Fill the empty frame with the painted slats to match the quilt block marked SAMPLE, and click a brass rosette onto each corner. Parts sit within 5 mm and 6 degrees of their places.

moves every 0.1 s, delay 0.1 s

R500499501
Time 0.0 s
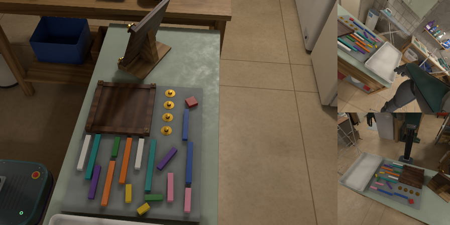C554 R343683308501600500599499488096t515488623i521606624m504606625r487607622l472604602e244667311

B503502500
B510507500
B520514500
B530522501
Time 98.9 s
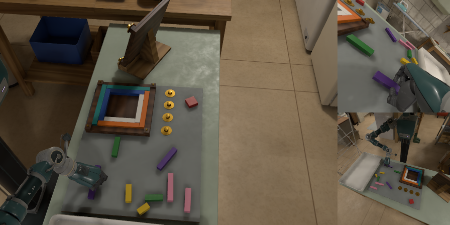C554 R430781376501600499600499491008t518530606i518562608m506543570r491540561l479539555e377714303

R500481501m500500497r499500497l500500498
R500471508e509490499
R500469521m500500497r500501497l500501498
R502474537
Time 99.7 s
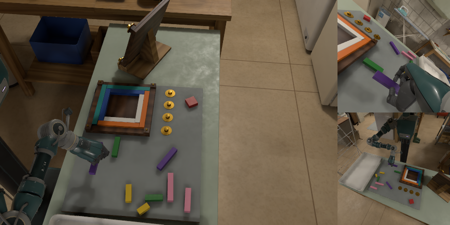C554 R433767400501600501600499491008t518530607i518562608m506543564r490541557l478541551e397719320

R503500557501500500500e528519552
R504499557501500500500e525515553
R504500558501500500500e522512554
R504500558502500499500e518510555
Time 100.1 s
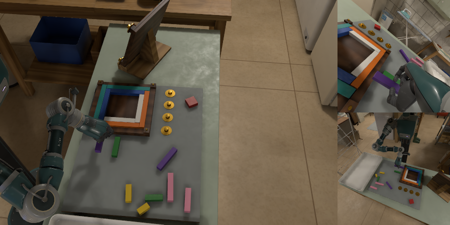C554 R435767423500600502600500490008t518530607i518562608m506544563r490543556l478542551e407726342

R503500558e514508555
R504499557e511505555
R504499558501500500500e508502555
R504502555502500500500e505501551
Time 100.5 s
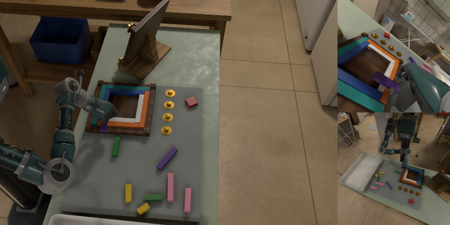C554 R437767446501600503600499490008t518530607i518562608m506544563r490543556l478542551e412728365

R503505549e501501545
R503507539501500499500e499501536
R502506529501500499500e497501526
R501505518e498501515
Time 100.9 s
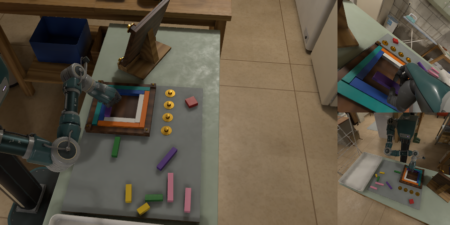C554 R439769463501600505600499490008t518530607i518562608m506544563r490543556l478542551e412729380

hold
hold
R499499499
R499499500501501500500
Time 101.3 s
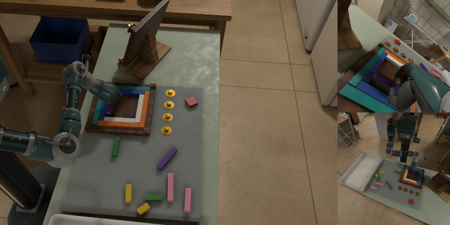C554 R439770465501600505600499490008t518530607i518562608m506544563r490543556l478542551e412729382

hold
R499500500
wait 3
R499500499
hold
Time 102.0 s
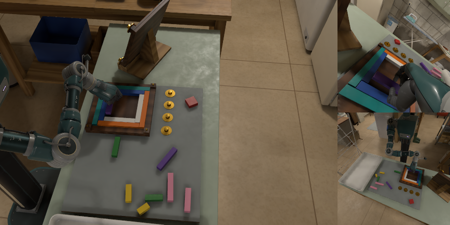C554 R439770465501600506599499489008t518530607i518562608m506544563r490543556l478542551e412729382

hold
hold
R499506501501500500500
R499512501503499500500
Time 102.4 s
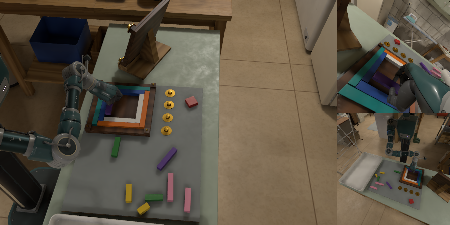C554 R439771465501600507599499489008t518530607i518562608m506544563r490543556l478542551e411729381

R498511499
R498506498501500500500
R497507500497500500500
R496511502493500500500
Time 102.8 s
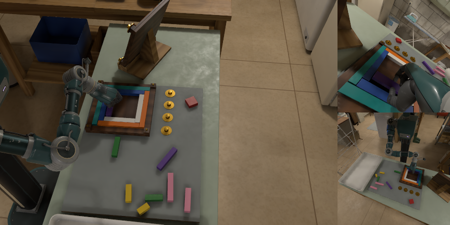C554 R438775464501600506600500490008t518530607i518562608m506544563r490543556l478542551e410731380

R494508503494500500500
R493504502
R494501501
hold
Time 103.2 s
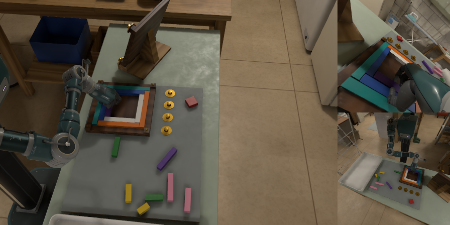C554 R436777465501600502599499490008t518530607i518562608m506544563r490543556l478542551e409732383

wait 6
Rt500503498i500495498
Rt499500500i500499500
Rt500499500i500501500
Rt500498500i500502500
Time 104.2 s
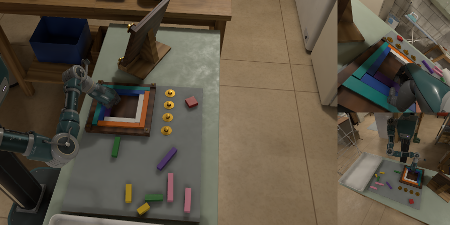C554 R436777465501600502599499490008t517530607i518562609m506544563r490543556l478542551e409732383

Rt500497500i500503500
Rt500497500i500505500m500499504r500498502l500499501
Ri500503499m500499507r500498506l501498505
Rm500499507r500500505l500499504
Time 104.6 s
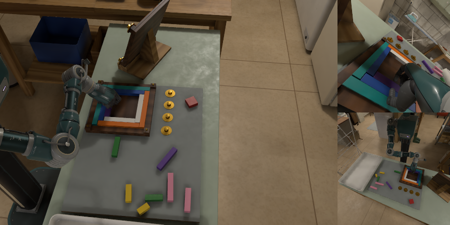C554 R436777465501600502599499490013t517527607i518566609m506544565r490541557l478541551e409732383

R500500500m500500506r500499503l501498504
Rm500500504r500500502l500499504
Rm500501503l501499504
Rr500500502
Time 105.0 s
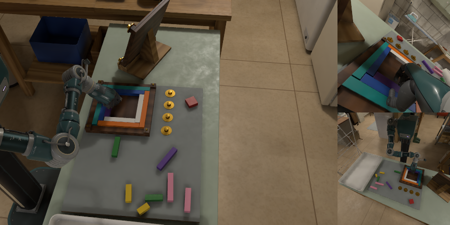C554 R436777465501600502599499490014t517526607i518567608m506543573r491541562l479539557e409732383

Rm500500501r500500502
hold
Rr499500502l500500501
R499499500t499498500i499503500
R499493500
R501487498r500500501e505493499
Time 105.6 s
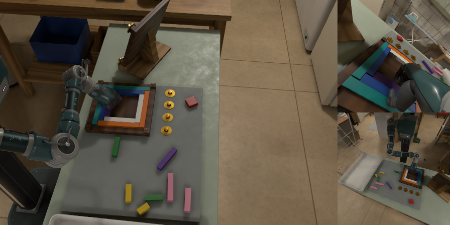C554 R436777465501600502599499490015t517525607i517568608m506543574r490541565l479539560e410732383

R510484489500503500500e508491492
R521485477499506500500e509491484
R532489467499509500500e508492477
R537492461499509500500e507492473
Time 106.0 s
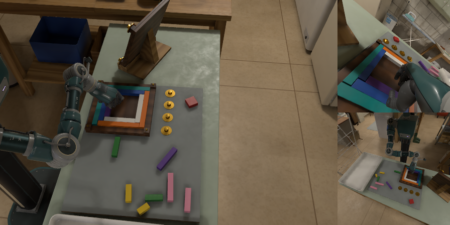C554 R442771459501600501599499485017t517524607i517570608m506543574r490541566l479539560e413728378

R539496459499509500500e506493471
R539499459499509500500e505493473
R539500459499510500500e504493475
R540499459500510500500e503492477
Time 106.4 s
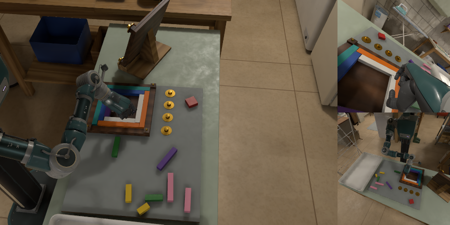C554 R458770443501600500596499472017t517524607i517570608m506543574r490541566l479539560e415725367

R539499459500510500500e503492479
R539500460499509500500
R539500460499509500500
R539500460499509499500
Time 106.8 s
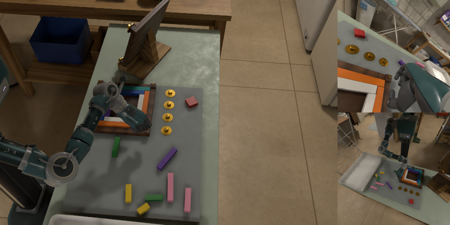C554 R476770424500600500591500458017t517524607i517570608m506543574r490541566l479539560e416722360

R539500459499510499500
R539501461499509499500e505489494
R536507464499509500500e505490498
R531515469499508500500
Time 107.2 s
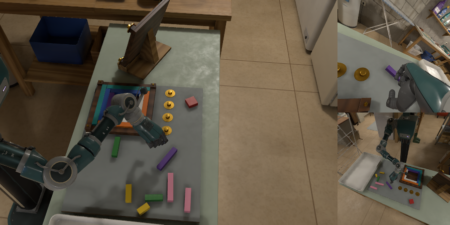C554 R490770409500600499585499448017t517524607i517570608m506543574r490541566l479539560e417718357

R523519477500507500500
R515518484500506499500
R507511492
hold
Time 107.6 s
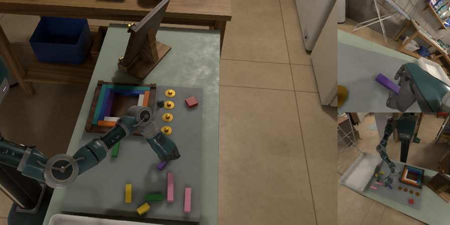C554 R499777400500600499580500440017t517524607i517570608m506543574r490541566l479539560e417719359

R499500501
hold
R499500501
R499503502t501505500i501495500
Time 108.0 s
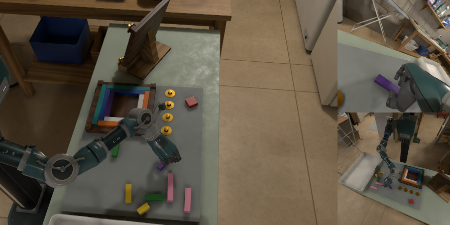C554 R499778399500600499580499440017t517524607i517570608m506543574r490541566l479539560e417719359

R499508502
R498510501i501495500
R499506501i500495500
R499502501i500495500
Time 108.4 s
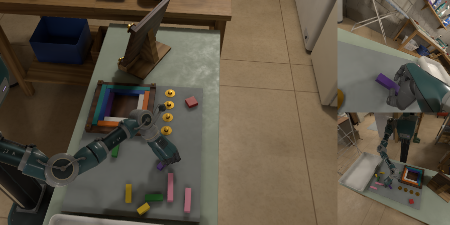C554 R499781400500600499580499440010t517529607i518565608m506543574r490541566l479539560e417720360

Rt500501500i500495500
Rt500499500i500499500
Rt500502498i501497498m500500499r500500499l500500499
Rt500503498m500500498r500500497l500500498
Rt501504498i501495498m500500497l501500497
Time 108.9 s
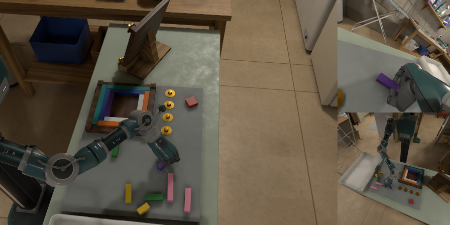C554 R499781400500600499580499440008t518529606i518562608m506543573r490541565l479539559e417720360

Rt500504498m500500497r500500497
Rt500504498i501494498m500500497r500500497l501501497
Rt500505498i501493497m500500497
R499498500i501492497m500500497r500501497l500501498
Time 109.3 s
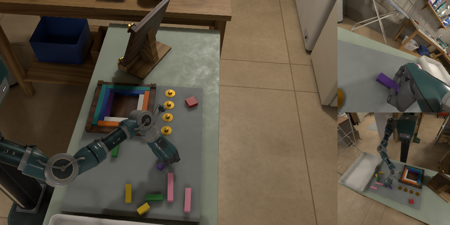C554 R499781400500600499580499440008t518530607i518562608m506543570r490540561l479539556e417720360

R499487500t500506497i501492496m500500497l500501498
R499475502t500507496i501491496m500500497r500501498
R496472507500494500500
R491478514499488501500t501508496i502490495m500501498r500501498l500501498
